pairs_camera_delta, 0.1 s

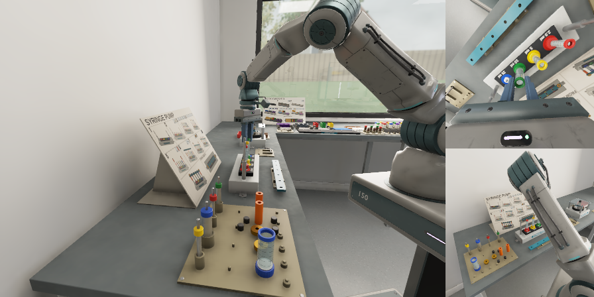R 99 -38 857, 0 97 26, -72 18 -67, 21. Camera 338, -1 -96 -26

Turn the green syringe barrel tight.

position x=+1 y=-1 z=-1 rotation rx=-0.2 ry=+0.2 rz=-0.6 grip=+13
